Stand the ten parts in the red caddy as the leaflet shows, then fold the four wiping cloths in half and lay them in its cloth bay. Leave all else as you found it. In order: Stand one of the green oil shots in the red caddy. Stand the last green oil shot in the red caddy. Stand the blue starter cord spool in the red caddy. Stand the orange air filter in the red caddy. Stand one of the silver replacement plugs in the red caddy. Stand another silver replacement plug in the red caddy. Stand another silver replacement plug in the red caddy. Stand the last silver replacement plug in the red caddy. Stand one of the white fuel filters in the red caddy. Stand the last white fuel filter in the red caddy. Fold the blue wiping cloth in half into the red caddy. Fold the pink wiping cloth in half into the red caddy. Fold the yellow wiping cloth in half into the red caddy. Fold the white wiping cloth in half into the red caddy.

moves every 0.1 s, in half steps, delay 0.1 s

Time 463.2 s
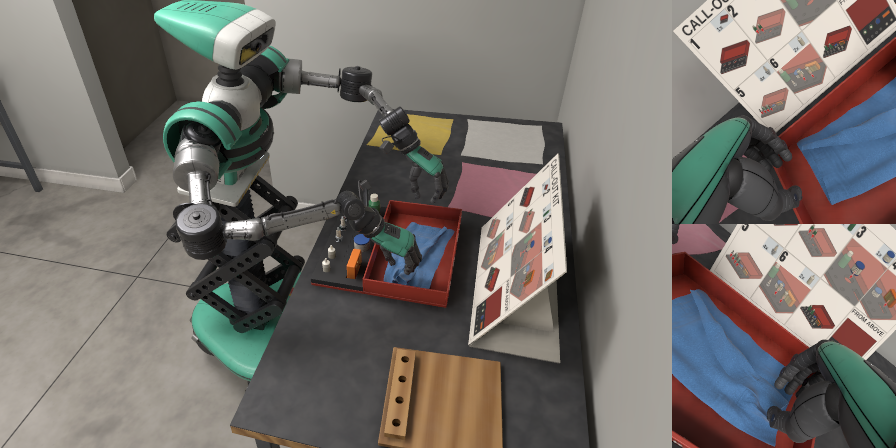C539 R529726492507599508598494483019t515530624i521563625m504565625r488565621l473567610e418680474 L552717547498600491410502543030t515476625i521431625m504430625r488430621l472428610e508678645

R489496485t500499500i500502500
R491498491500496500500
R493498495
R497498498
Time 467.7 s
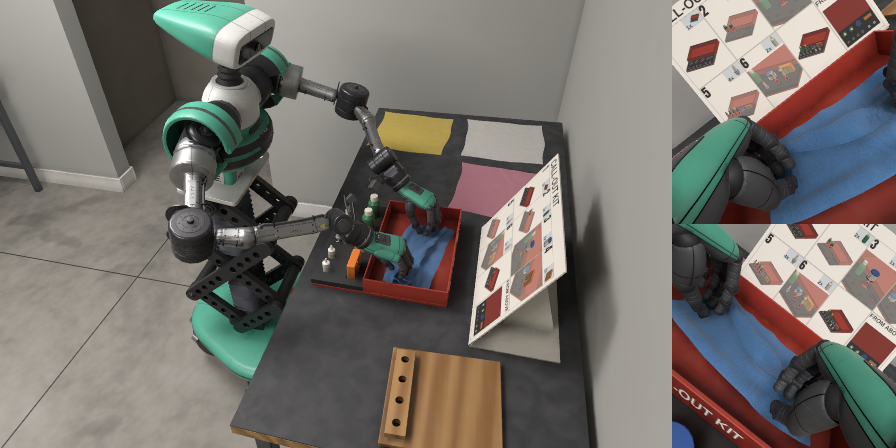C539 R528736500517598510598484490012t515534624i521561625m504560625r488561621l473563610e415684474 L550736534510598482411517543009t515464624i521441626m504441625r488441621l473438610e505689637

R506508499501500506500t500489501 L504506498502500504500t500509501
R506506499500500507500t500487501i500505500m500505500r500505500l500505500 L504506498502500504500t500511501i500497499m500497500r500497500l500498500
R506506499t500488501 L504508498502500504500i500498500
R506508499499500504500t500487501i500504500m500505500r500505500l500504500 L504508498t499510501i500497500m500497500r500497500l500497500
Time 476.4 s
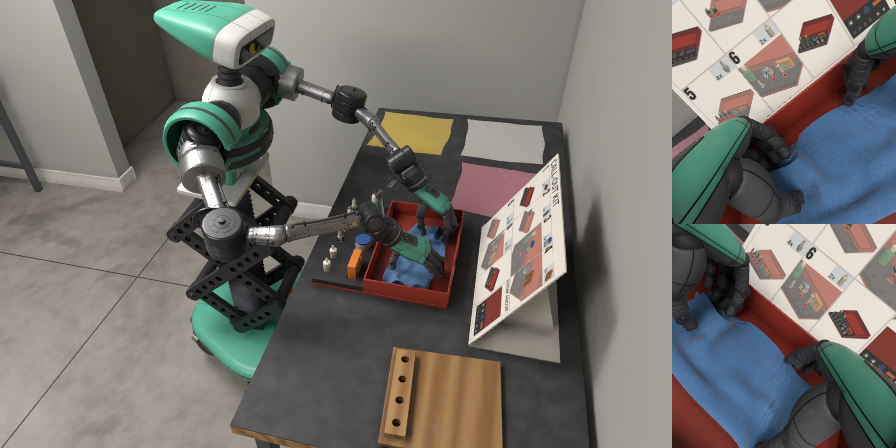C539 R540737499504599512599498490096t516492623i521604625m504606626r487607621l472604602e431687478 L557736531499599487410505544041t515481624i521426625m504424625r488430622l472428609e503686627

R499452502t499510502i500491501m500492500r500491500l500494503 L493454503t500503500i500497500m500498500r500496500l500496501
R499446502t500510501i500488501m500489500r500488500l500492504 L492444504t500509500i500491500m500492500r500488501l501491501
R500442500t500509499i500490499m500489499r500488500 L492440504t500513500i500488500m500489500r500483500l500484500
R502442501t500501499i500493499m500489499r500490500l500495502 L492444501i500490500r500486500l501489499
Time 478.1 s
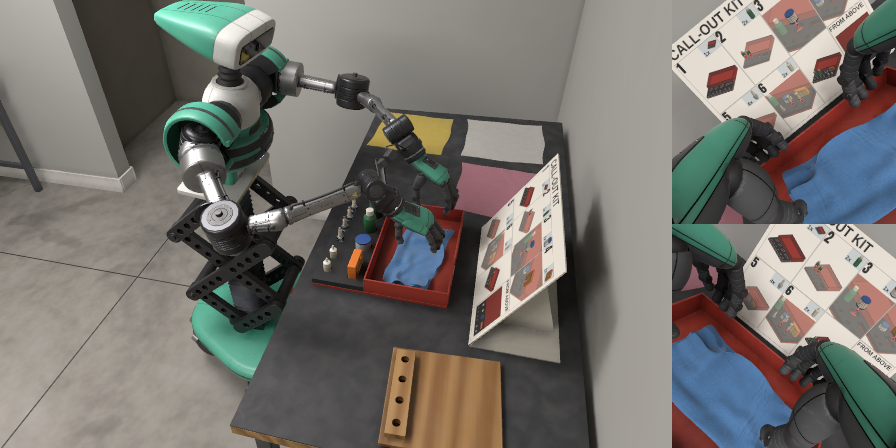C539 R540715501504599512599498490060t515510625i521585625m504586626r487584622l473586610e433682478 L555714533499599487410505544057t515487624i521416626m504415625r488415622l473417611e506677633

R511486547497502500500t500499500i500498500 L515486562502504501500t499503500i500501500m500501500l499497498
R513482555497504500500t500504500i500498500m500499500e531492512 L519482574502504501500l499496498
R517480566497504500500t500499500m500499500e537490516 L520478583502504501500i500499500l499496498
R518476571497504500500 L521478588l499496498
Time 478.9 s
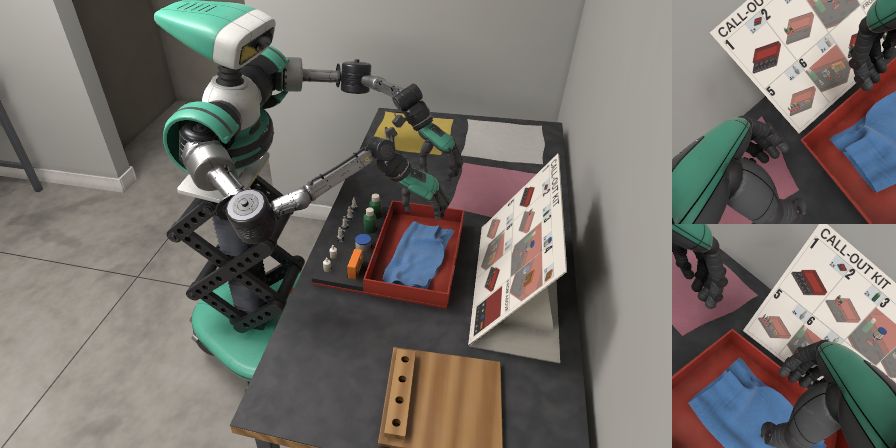C539 R547707527503599510599498484057t515511625i521583625m504584626r487584622l473585610e450680487 L563707566499599489412504548058t515489624i521417626m504417625r488416622l473418611e508676662

R516478568497504500500 L521478585503504502500l499496498
R515480559497504500500 L521480578502504501500l499496498
R513484548 L517484566l499497498
R510488539500502500500 L513488551502502501500l499497498
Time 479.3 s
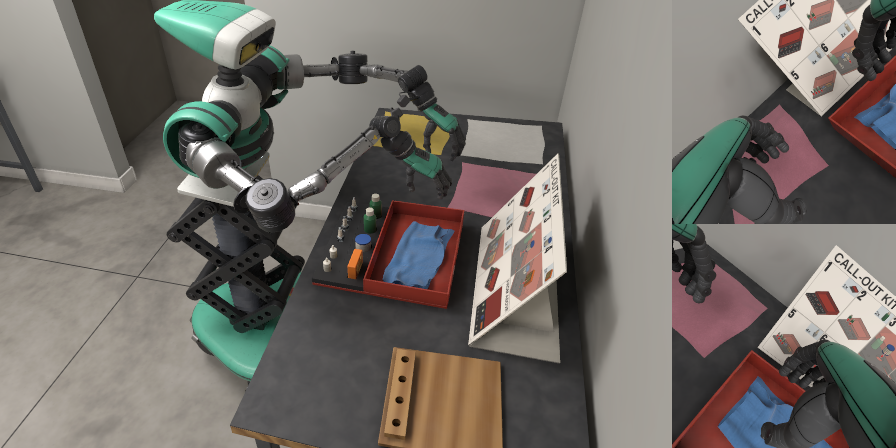C539 R551702540504600508598498482058t515511625i521584625m504583626r487584622l473585610e458678494 L568702583497600491414502551058t515489624i521417626m504417625r488416622l473417611e506676673

R504492525500502500500 L508492535l499497498
R502494514 L503494519l499496498
R501498506 L501498508l499496498
Ll499496498
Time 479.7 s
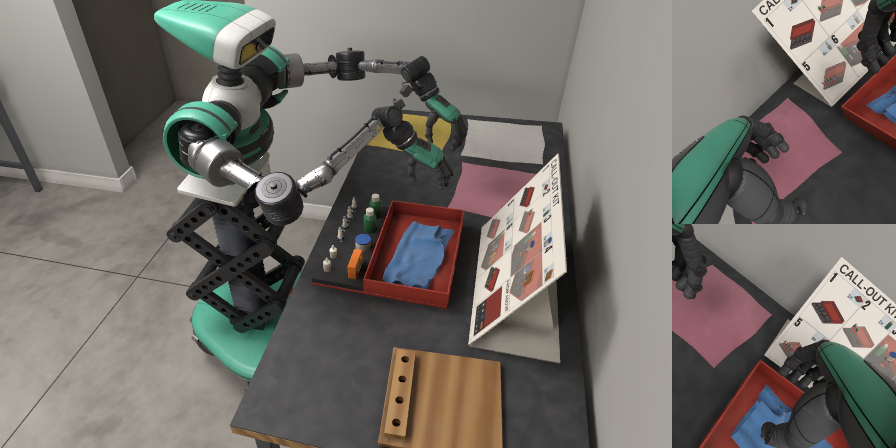C539 R552701545504600508598498480058t515511625i521584625m504583626r487584622l473585610e461677496 L569701590497600491414502551058t515489624i521417626m504417625r488416622l473418611e505675676

R500500500 L500500500
Ll499497498
Ll499497498
Ll499497498 B504505500
Ll499496498 B512514499
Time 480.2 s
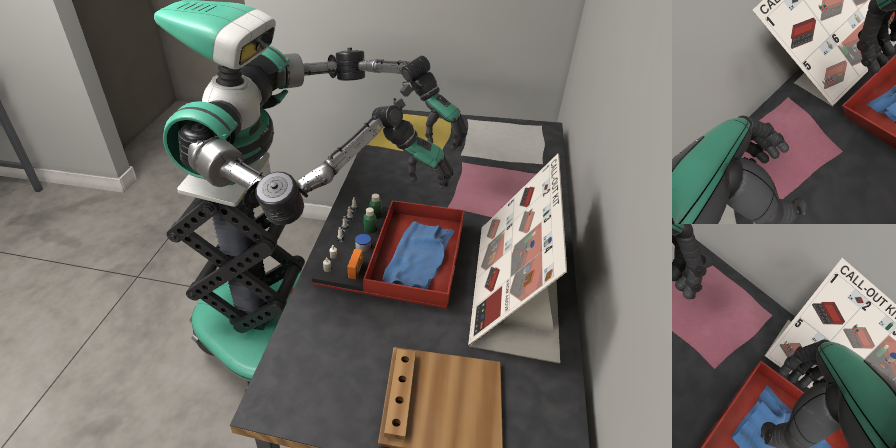C539 R552701545504600508598498481058t515511625i521584625m504583626r487584622l473585610e461677497 L569701590497600492414502551058t515489624i521417626m504417625r488416622l473418611e506676676

Ll499496498 B520525498
Ll499496498 B526532498
B530537498
B532539497
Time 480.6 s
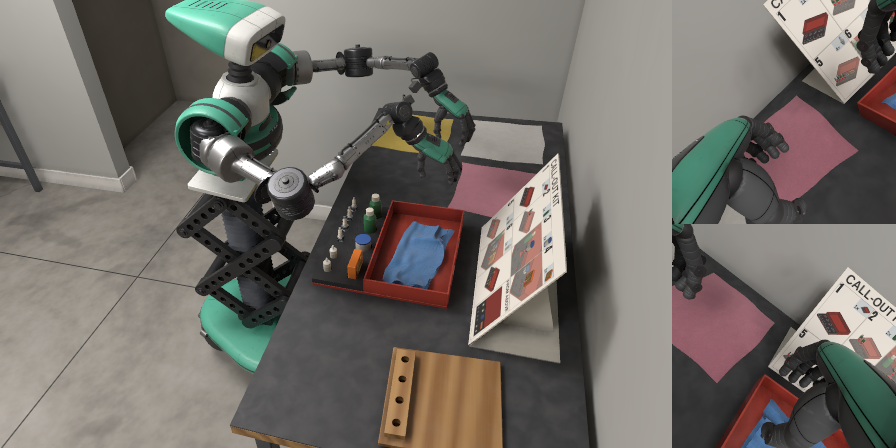C539 R564701553504600508598498480058t515511625i521584625m504583626r487584622l473585610e474677506 L581701597497600492414502551058t515489624i521417626m504417625r488416622l473418611e519676685

Ll499497498 B530537497
Ll499497498 B526532498
Ll499497498 B521525498
Ll499496498 B514517499
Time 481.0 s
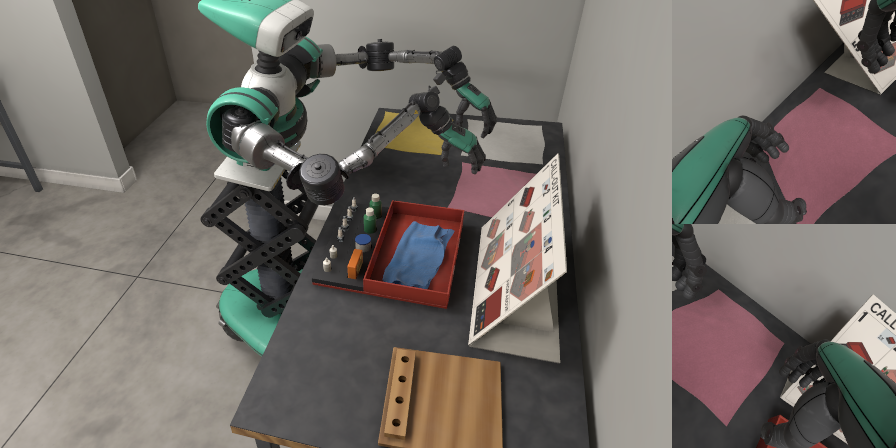C539 R580701563503600508598498479058t515511625i521584625m504583626r487584622l473585610e488677516 L597701608497600491415502552058t515489624i521417626m504417625r488416622l473418611e535675695

Ll499496498
Ll499496498
hold
hold
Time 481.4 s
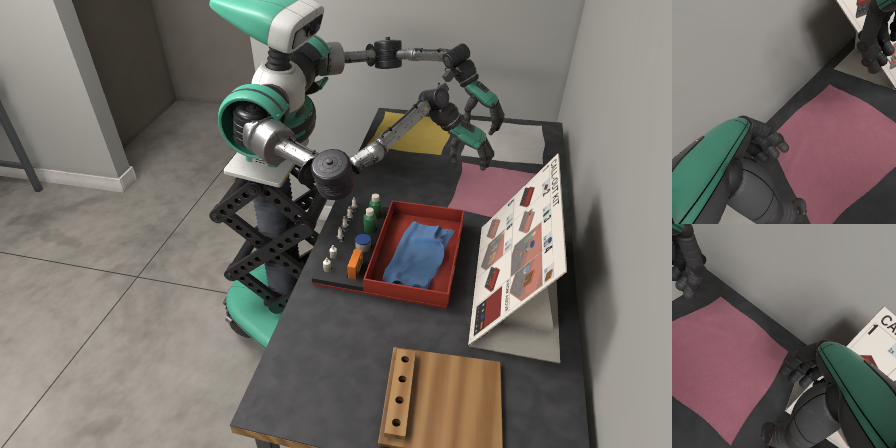C539 R582701565504600508598498479058t515511625i521584625m504583626r487584622l473585610e490677517 L600701609497600492415502552058t515489624i521417626m504417625r488416622l473418611e536675696

hold
Ll499497498
Ll499497498
Ll499497498
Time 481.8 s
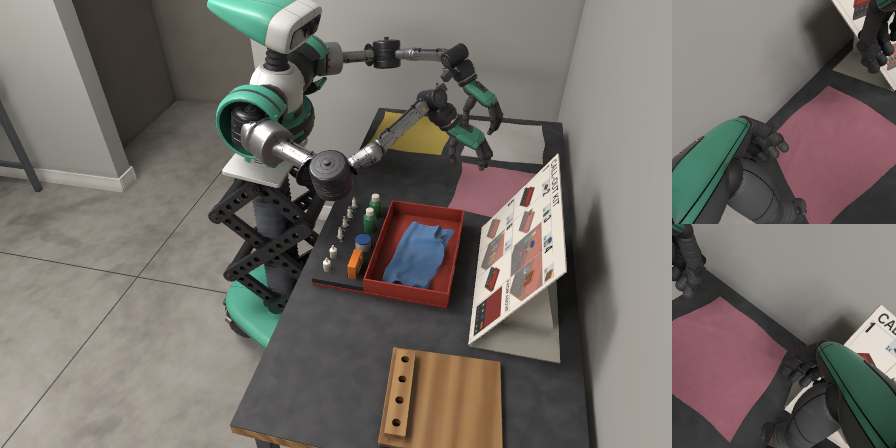C539 R582701565504600508598498479058t515511625i521584625m504583626r487584622l473585610e490677517 L600701610497600492415502552058t515489624i521417626m504417625r488416622l473418611e537676696

Ll499496498
Ll499496498
Ll499496498
R503502500 L503502500
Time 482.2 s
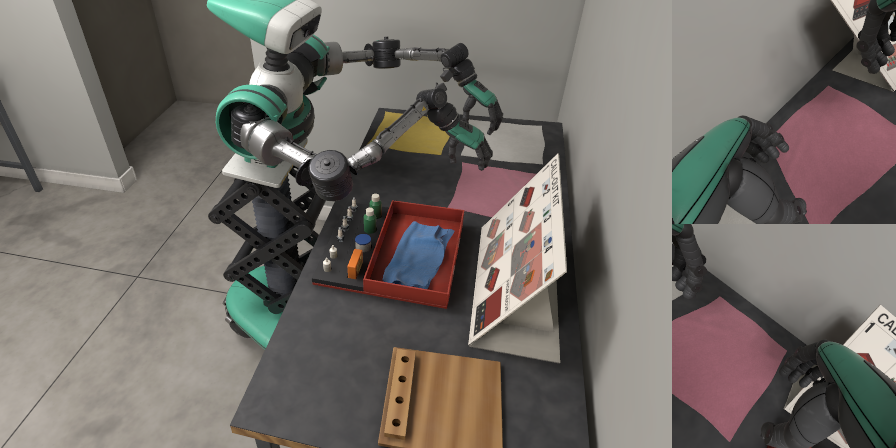C539 R582701565504600508598498479058t515511625i521584625m504583626r487584622l473585610e490677517 L599701609497600492415502552058t515489624i521417626m504417625r488416622l473418611e536675696

R506506499 L506506499
R513516499 L513516499
R521526498 L520526499
R531538497 L531536497
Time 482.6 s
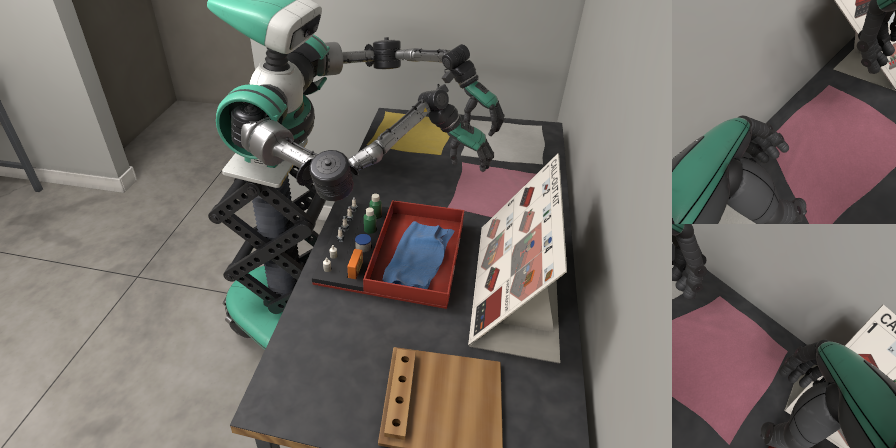C539 R584703565504600508598498479058t515511625i521584625m504583626r487584622l473585610e491679519 L601703609497600492415502552058t515489624i521417626m504417625r488416622l473418611e537677695

R541548497 L541546497
R549556496 L547554496
R552558495 L551560497l499497498
R552562495501498498500 L552562495l499497498
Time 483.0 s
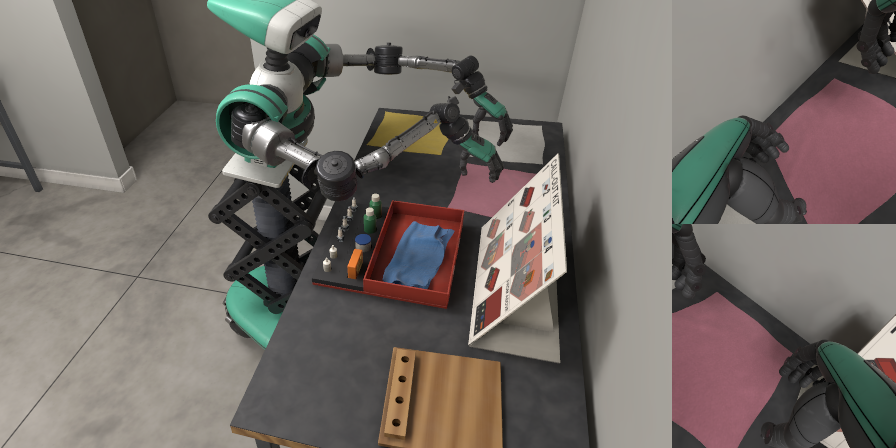C539 R593714564503600508598499479058t515511625i521584625m504583626r487584622l473585610e495682524 L610714608496600492415501552058t515489624i521417626m504417625r488416622l473418611e538680689

R551564494 L549564496l499497498
R543564494 L544566497l499496498
R534564497 L534564497l499496498
R523560499e510514524 L521560498l499496498
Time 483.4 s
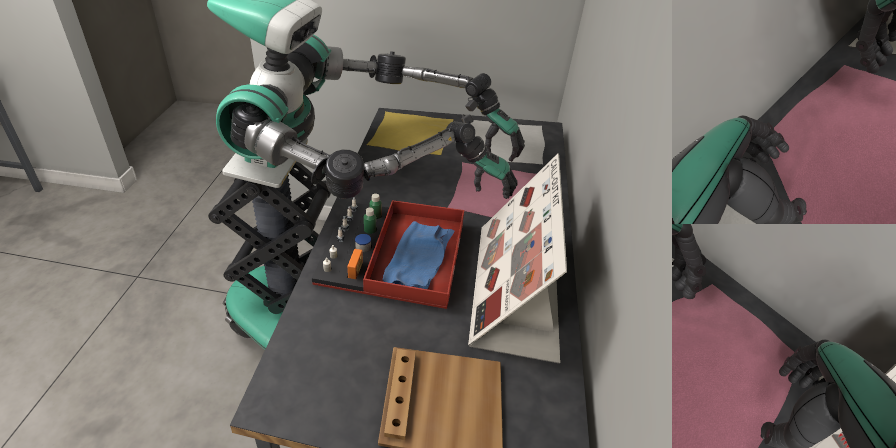C539 R603728563503600509598499480058t515511625i521584625m504583626r487584622l473585610e499687532 L621727608496600492415501552058t515489624i521417626m504417625r488416622l473418611e538685680

R513550499 L510548500
R506536499 L504536501
R500524500 L502522501
R500510500 L500512500
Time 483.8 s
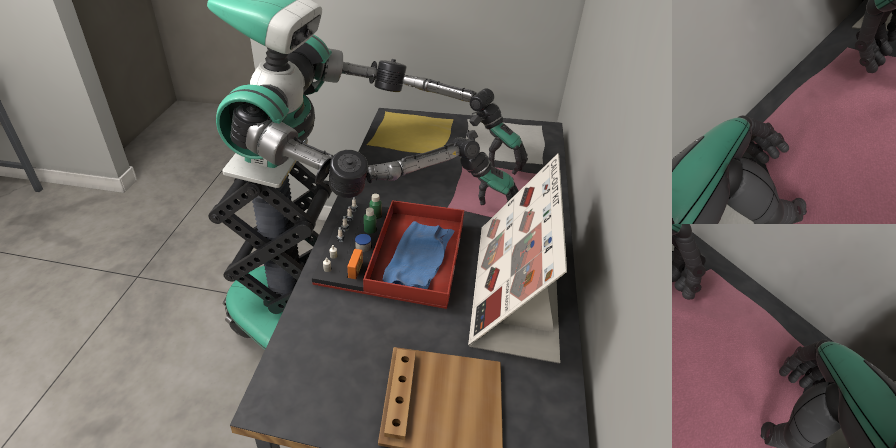C539 R606738562503600509598498480058t515511625i521584625m504583626r487584622l473585610e499689535 L623737608497600492415501552058t515489624i521417626m504417625r488416622l473418611e538688677

hold
R500500500
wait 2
R499500502
R499504502 L498502499
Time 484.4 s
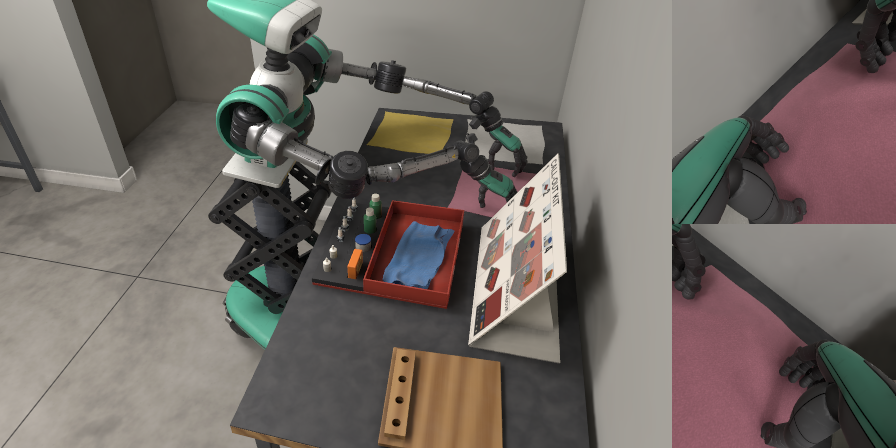C539 R606739563504600509598498480058t515511625i521584625m504583626r487584622l473585610e499689535 L623738607497600492415502552058t515489624i521417626m504417625r488416622l473418611e538688677

R499506502 L498506499
R500506500 L498508499
R500506500 L500506500
R498506499 L500506500
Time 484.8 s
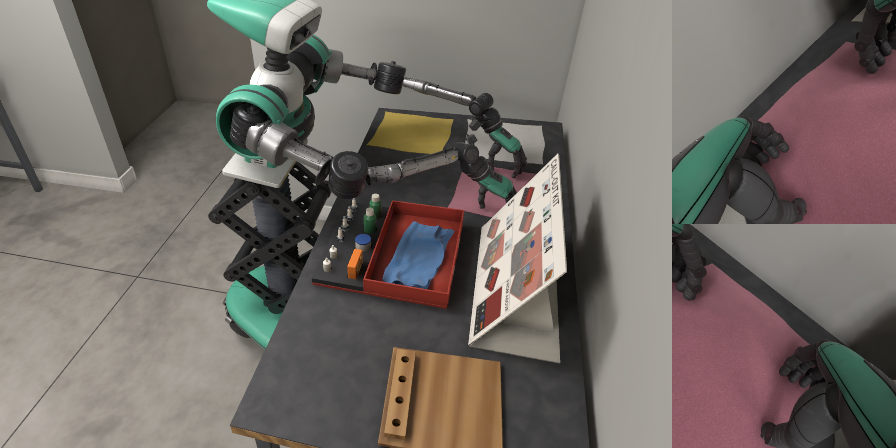C539 R606740563504600508598498480057t515511625i521584625m504583625r487584622l473585610e499690535 L623740607497600492415502552058t515489624i521417626m504417625r488416622l473418611e538689677

R498508499 L500506500
L500508500
R500508500499500502500 L500510500
Lt501501501
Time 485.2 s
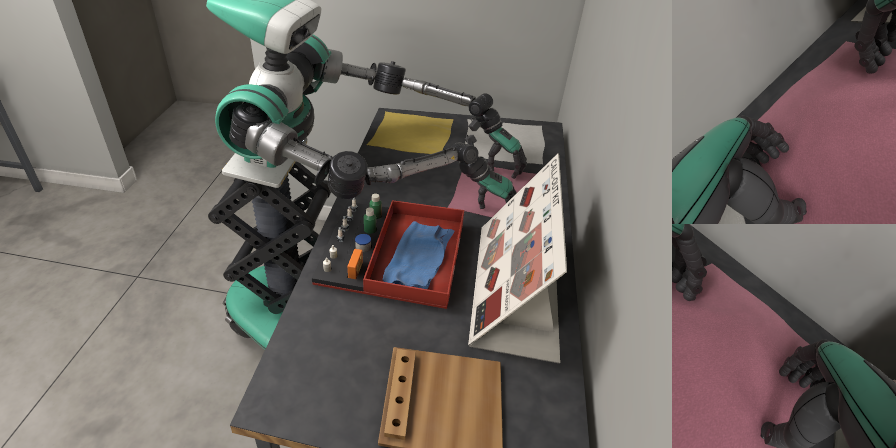C539 R606740563504600508598497481057t515511625i521584625m504583625r487584622l473585610e499690535 L623740607497600492415502552058t514489624i521417626m504417625r488416622l473418611e538689676

Lm500500501
Rt500499500
L500510500l499497498
Lt501501500l499497498
Ri500499500l500501499 Lt501502500m500501500l499495499
Rt500504500i500498500m500499500r500495500l500496500 Lt501501500r500505500l499498498
Rt500512499i500493500m500497500r500494500l500495500 Lt501491499i500505499m500503499r500507500l499504498
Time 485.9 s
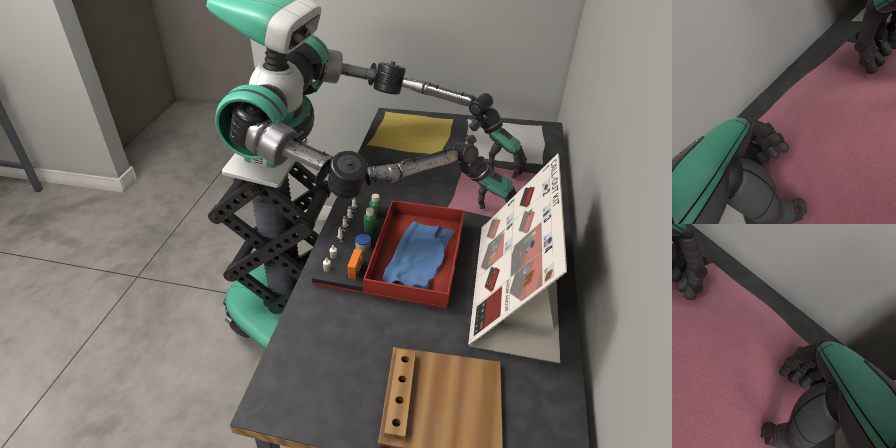C539 R606740563504600508598497481057t515511625i521583625m504583625r487584622l473585609e499690536 L623740607497600492415502552058t514489625i521417626m504417625r488416622l473416611e538689676

Rt501521497i500490499m500494499l500495500 Lt502483498i500510499m500505499
Rt501523496i500489499m500492499r500496500l500496500 Lt502477497i500512499m500507499r500504500
Rt501519496i500490499m500489499r500495500l500495500 L503508500t502477496i500510499m500507499r500504500l500503500
R500508500t499492502i500501501m500498501r500499500l500501500 Lt502480496i500508499m500508499r500506500l500505500
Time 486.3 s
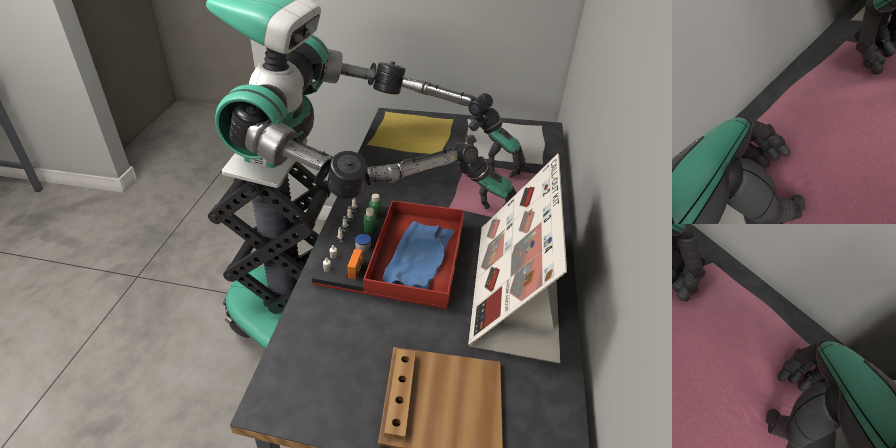C539 R606740563504600508598497481030t516531622i521572625m504581625r487577622l473579609e499690536 L622740607497600492415501552038t515477624i521427625m504421624r488423622l472421609e538689676

Rt499491503i500502501m500500501r500495500l500496500 Lt501488497i500508499m500510500r500508500l500508500
R496510499t499486503i500504501m500493501r500499500l500499500 Lt500496500i500505500r500507500l500507500
Rm500492501 L496508502t499502501i500502500r500507500l500506500
Rt500492501m500491500 Lt499506503i500500501m500506500r500505500l500505500
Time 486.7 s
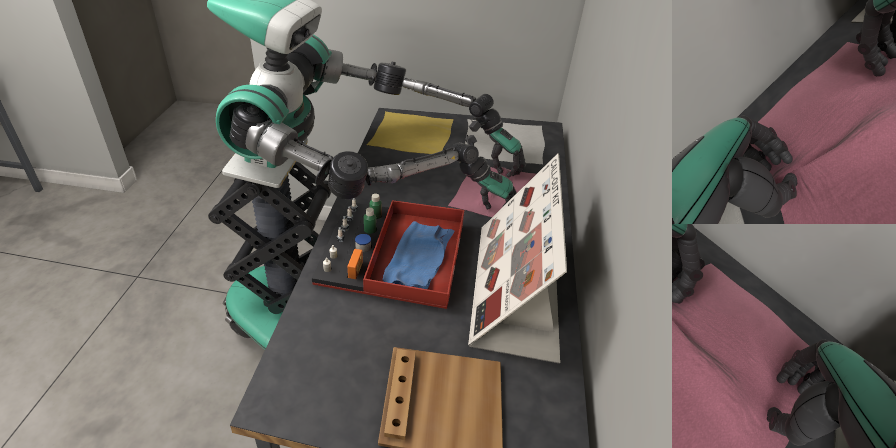C539 R606740563505600508598497481036t515525624i521573626m504579625r487574622l473576609e499690535 L623740607498600491415502552016t517462621i521436624m504427625r488431622l472429609e538689676

R497510500t500494501m500490500 L499510502t499507502i500499501r500504500l500504500
Rt500497501i500499500m500494500r500499500l500501500 Lt499506502i500498501
Rt500504499i500497499m500496499r500495500l500495500 L498512503t500505501m500504500
Rt501514497i500492498m500495498 Lt500505501i500496500m500502500r500497500l500497500
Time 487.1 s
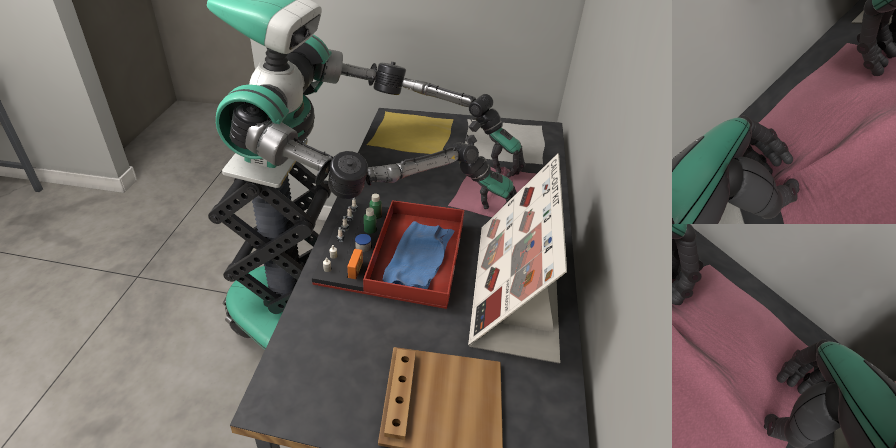C539 R607740563505600508598496481041t515519625i521573626m504578626r487574622l473577610e499690536 L623740607498600491415503552023t515470623i521434625m504428625r488436622l472434609e538689676

R496510499t502522495i500489498m500492498r500496500l500495500 Lt500507501i500495500m500501500r500493500l500493500
Rt502520495i500490498 L498510503r500493500l500493500
Rm500491499r500498500l500498500 Lt499508501
Rt498487504i500506502m500497500r500501500l500500499 Lt499506502i500499501m500500501r500500499l500501500
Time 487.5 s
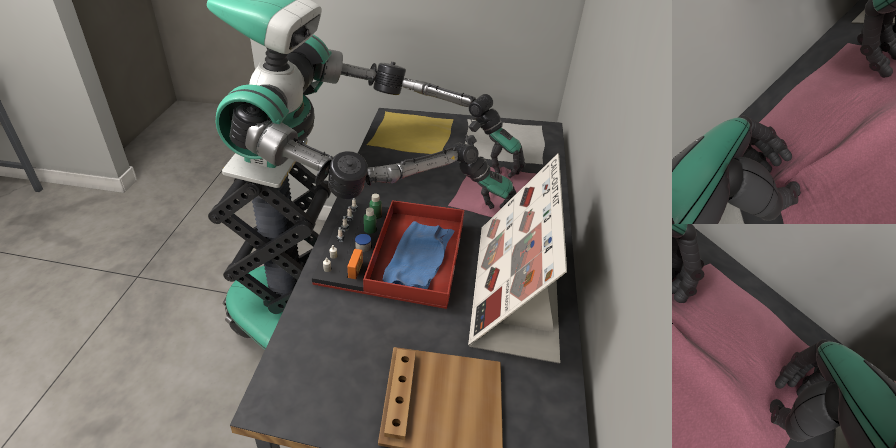C539 R606740563505600508598497481013t517540620i521562623m504576625r487569622l473571610e499690535 L623740607498600491415503552029t515472623i521430625m504428625r488430622l472427609e538689676

Rt498488504i500505502m500499500r500498500l500497500 Lt500502501r500503500l500503500
R497510500t498485504i500507502m500492500r500501500l500501500 Lt500493499i500503500m500501500r500504500l500504500
Rm500490500 Lt501485496i500509498m500505499r500504500l501503500
Rt500497501i500501500m500493500r500499500l500499500 Lt501484496i500509498
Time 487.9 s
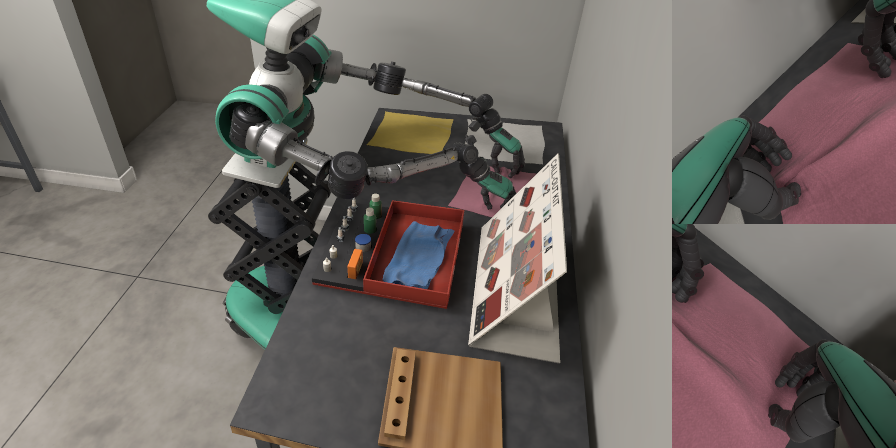C539 R606740563505600508598497481027t515529624i521567625m504575625r487568622l473570609e499690536 L623740607498600491415503552027t515471624i521430625m504427625r488432622l472430609e538689676

Rt500504499i500497499m500498499r500497500 Lt501486496i499508498m500507499r500502500l500502500
R494510501t501514497i500493499m500497499 Lt501491497i499505499m500508499r500502500l500502500
Rt502521494i500490498m500495499 Lt500495498r500502500l500503500
Rt502519494i500491498m500494499 L498512503t500501500i500501500r500502500l500503500
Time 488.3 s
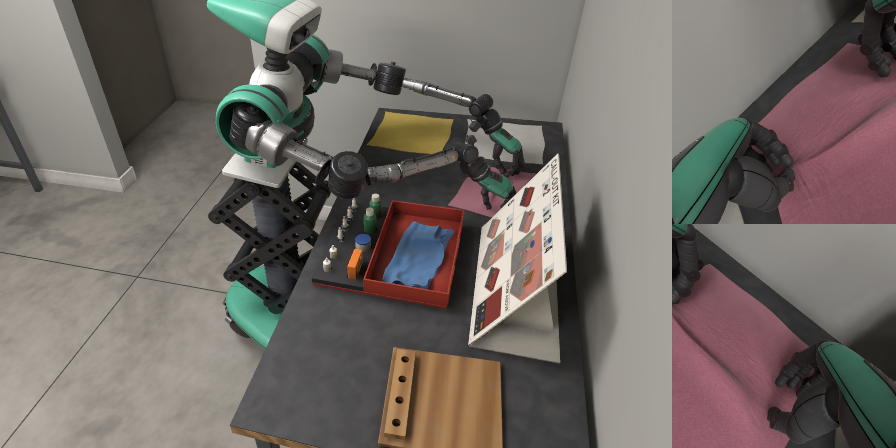C539 R606740563505600508598497481020t515534623i521564624m504576625r487566622l472569609e499690535 L623740607498600491415503552004t517454619i520440623m504429625r488435622l472433609e538689676

Ri499494498m500492498r500499500l500498500 Lt500498500i500503500m500508499r500502500
R500500500500500500500t499486505i500506502m500499500 L500500500500500500500t500497499i500503499r500502500
Rt499492504i500502501m500498500r500499500 Li500503499l500501500
Rt500502500i500497500m500497500r500499500l500499500 Lt500496499i500504499m500506499r500502500l500502500
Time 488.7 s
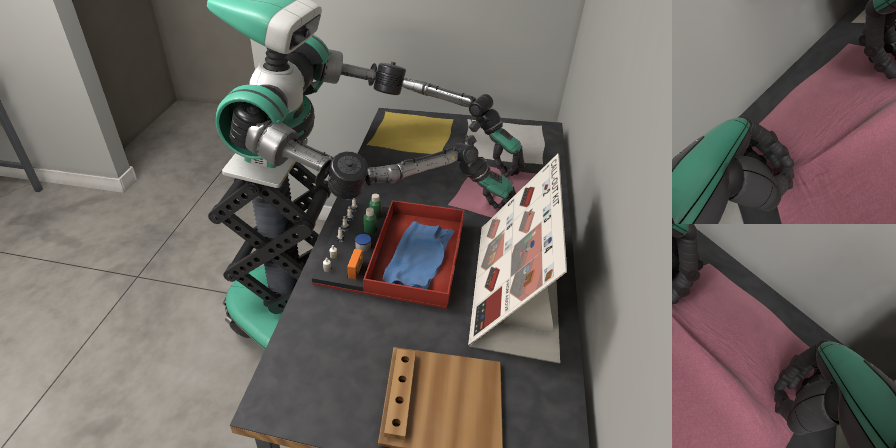C539 R606740563505600508598496481011t516541621i521561624m504572625r487565622l472567609e499690535 L623740607498600491415503552000t517453619i520442623m504436624r488437622l472435609e537689677

Rt501515494i500491497m500496499r500498500l500498500 Lr500502500l500503500
Ri500492498m500495499r500498500 Lt500496499i500504499m500503500r500502500
Rt499485504i500507502m500496501r500501500l500501500 Lt500497499r500503500l500502500
Rm500495501r500501500l500501500 Lt500502501i500501500m500500501l500502500
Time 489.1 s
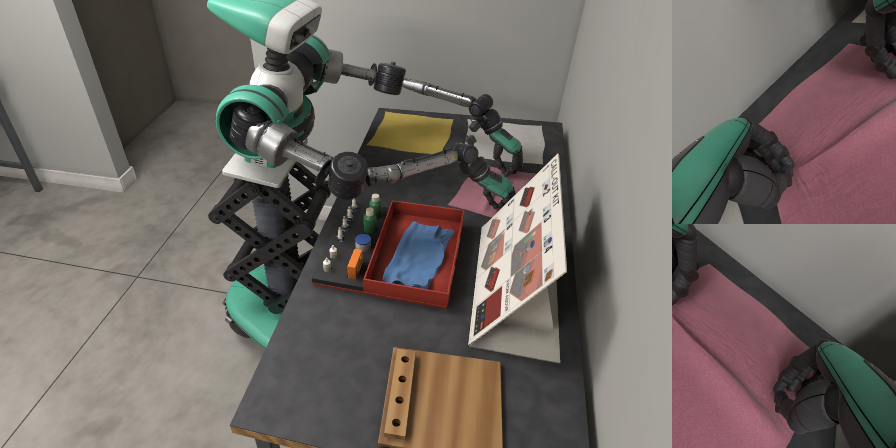C539 R606740563505600508598497481000t516547619i521557623m504568624r487563622l472565609e499690535 L623740607498600491415503552000t516451619i520443623m504440624r488440622l472438609e538689676

Lt500504502
Rm500497500 Lt499506503i500499501r500501500
Lt499506503i500499501r500501500l500501500
Lt499506503m500499501l500501500
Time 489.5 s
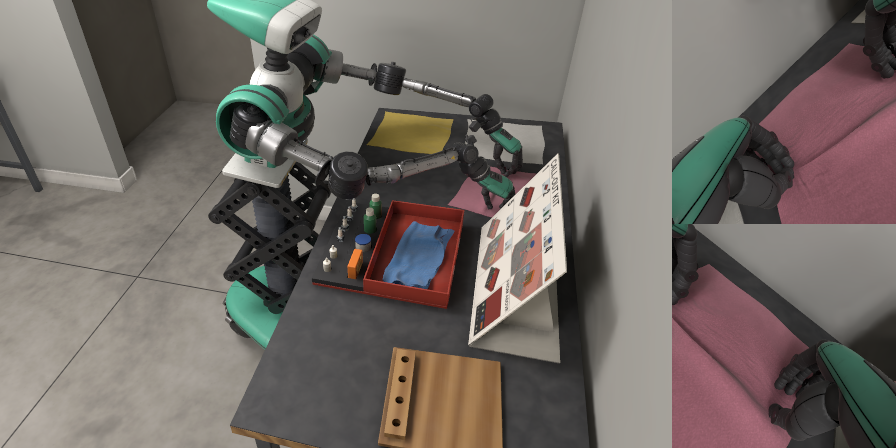C539 R606740563505600508598497481018t515531624i521563625m504564625r487564622l472566609e499690535 L623740607498600491415503552000t516455621i521442624m504440624r488442622l472440609e538689676

Rt500498500 Lr500502500l500502500
Lt500503501
Rm499499500 Lr500502500
Rt500499501 Ll500501500
Lt500501500
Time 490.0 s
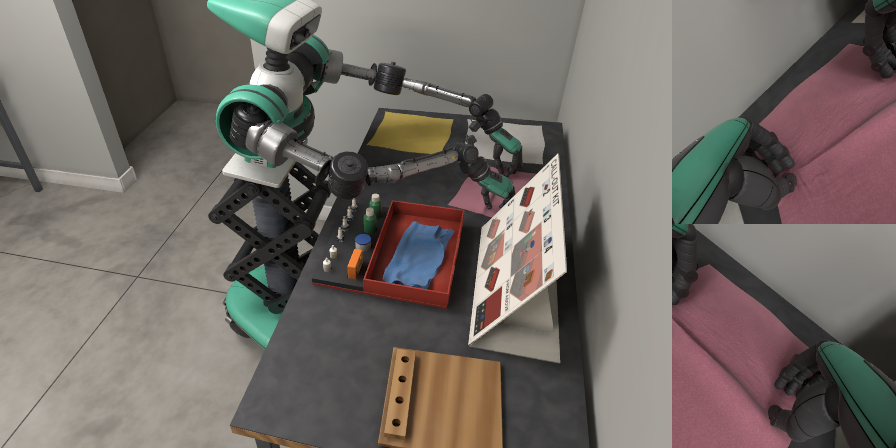C539 R606740563505600508598497481019t515530625i521563625m503564625r487564622l472566609e499690535 L623740607498600491415503552006t515461623i521441625m504440625r488444622l472442609e538689676

R500498500 Li500499500
R500492500
R500486500t500497500i500503500m501503500r500503500l500503500 Lt500501500
R498482499t500492499i500509500m501509500r500508500l500509500 Lt500501501
R498482499t500487499i500514500m501514500r500512500l500513500
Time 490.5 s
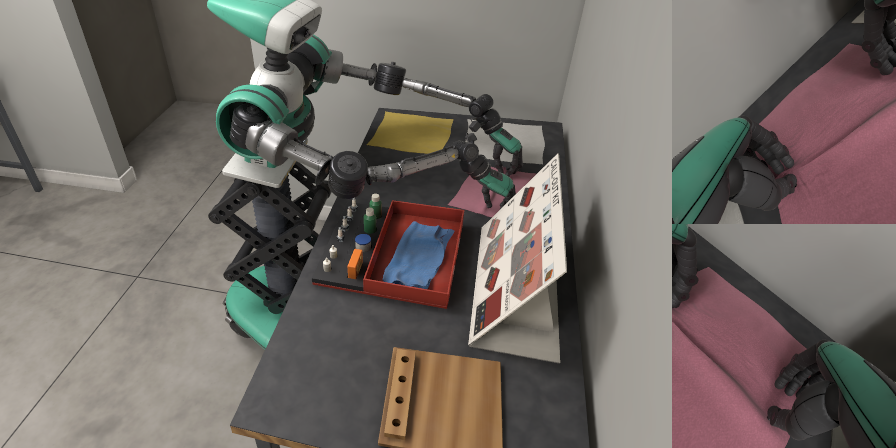C539 R606737562505600508598497481025t515527625i521567625m504567625r487567622l472570609e499689535 L623740607498600491415503552007t515462624i521440625m504440625r488444622l472442609e538689676

R498488499t500483500i500517500m500517500r500516500l500515500
Rt500484500i500515500m500515500r500514500l501512500
Rr500511500
Rl501502500
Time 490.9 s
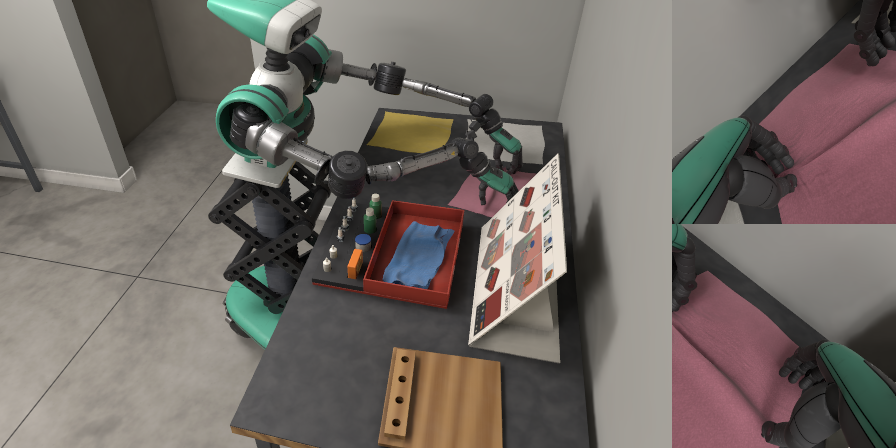C539 R606736562505600508598497481062t515508624i521585625m504585625r487585622l473586610e499689534 L623740607498600491415503552007t515461624i521440625m504440625r488444622l472442609e538689676

Rl500503500
hold
R499502502
R499510502
R497516500
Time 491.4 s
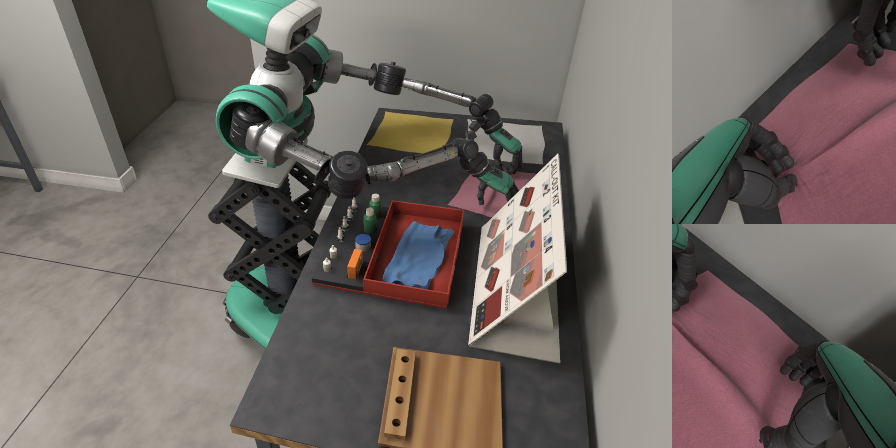C539 R606737563505600508598497481065t515507624i521586625m504586625r487587622l473589609e499689534 L623740607498600491415503552007t515461624i521440625m504440625r488444622l472442609e538689676

R498512499
hold
R500502500
hold
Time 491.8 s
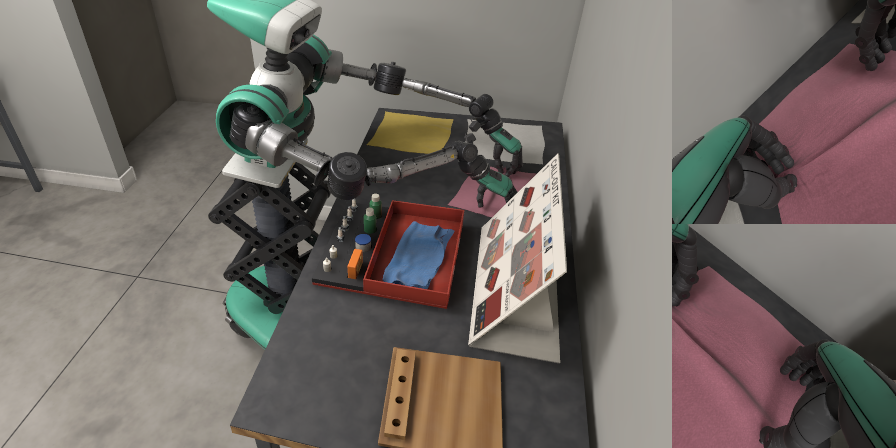C539 R606738562505600508598497481065t515506624i521586625m504586625r487587622l473589609e499690534 L623740607498600491415503552007t515461624i521440625m504440625r488444622l472442609e538689676

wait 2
R500500500
R500502500
R500504500
R500506500
R500506500
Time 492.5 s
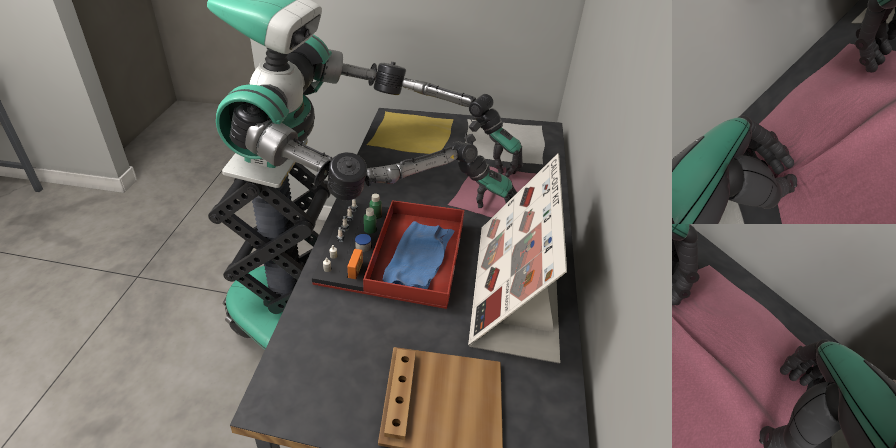C539 R606739563505600508598497481065t515506624i521586625m504586625r487587622l473589609e499690534 L623740607498600491415503552007t515461624i521440625m504440625r488444622l472442609e538689676

R500506500
R502506501
hold
R499506502t500501500
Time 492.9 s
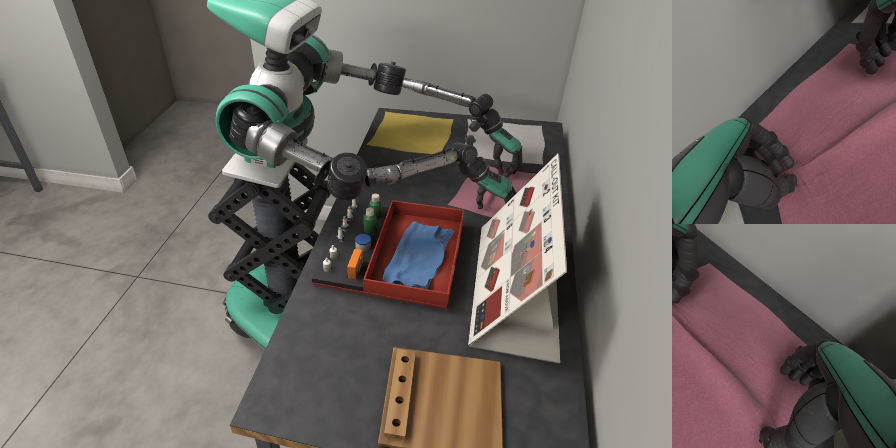C539 R606740563505600508598497481065t515506624i521586625m504586625r487587622l473589609e499690535 L623740607498600491415503552007t515461624i521440625m504439625r488444622l472442609e538689676

hold
Rm500501500
hold
Rt501501501
hold
Rt501502501m500500501
Rt501504500i500498500m500499500r500495500l500495500
Rt501513499i500494500m500496500r500494500l500494500
Rt502521498i500490500m500494499
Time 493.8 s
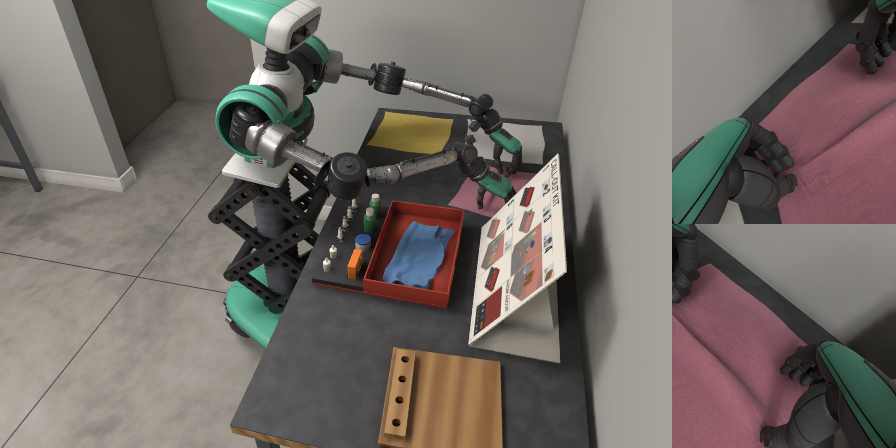C539 R605740563504600508598497481063t514508625i521584625m504587625r487584622l473584610e499690535 L623740607498600491415503552007t515461624i521440625m504439625r488444622l472442609e538689676

Rt502524497i500489499m500493499r500497500
Rt502522497i500489499m500491499r500495500l500496500
Rt501516497i500491499m500491500r500492500l500492500
Ri500493499m500491500r500491500l500491500
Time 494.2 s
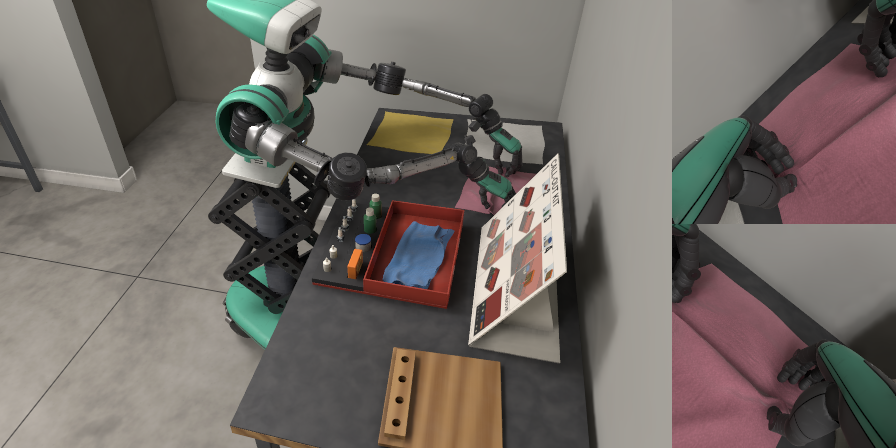C539 R606740563505600508598496481028t517532622i521571625m504579624r487578622l473579609e499691535 L623740607498600491415503552007t515462624i521440625m504439625r488444622l472442609e538689676

R498504499501502498500t499500501m500492500r500492500l500492500
R497506500t499496502i500499501m500493500r500493500l500494500
R497506500500500500500t499494502i500501501r500495500l500495500
Rm500495500r500496500l500496500
